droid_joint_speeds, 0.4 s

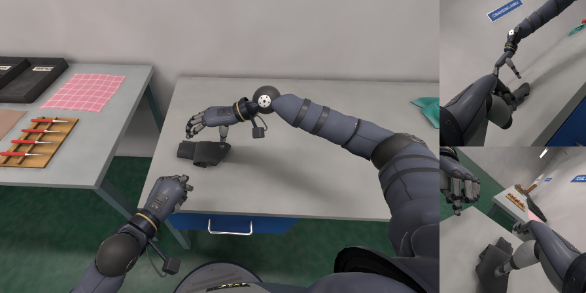R joints 56 45 -64 101 97 -46 -37, 520 -58 907, 8 32 -94, 23 92 33, 96, tips 22 -6 125, 21 107 124, 5 108 125, -13 115 119, -30 109 99. L joints -16 26 -31 137 8 -32 5, 374 19 877, 49 -41 -77, -59 49 -64, 0, tips 21 -44 80, 18 -48 125, 6 -43 75, -10 -40 66, -22 -38 60. Torso joints 671. Base. Head -12 52. Camera 124 -16 1375, 60 -13 -79, -21 -98 0

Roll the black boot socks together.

[-0.01, 0.03, 0.00, 0.00, 0.02, -0.03, -0.03, 0.21, -0.006, 0.041, 0.003, 0.000, -0.033, 0.001, -0.001, -0.033, 0.000, 0.000, -0.038, 0.002, 0.004, -0.030, 0.017, 0.00, 0.00, 0.00, 0.00, 0.00, 0.00, 0.00, 1.00, 0.000, 0.000, 0.000, 0.000, 0.000, 0.000, 0.000, 0.000, 0.000, 0.000, 0.000, 0.000, 0.000, 0.000, 0.000, 0.000, 0.000, 0.000, 0.000, 0.00, 0.00]
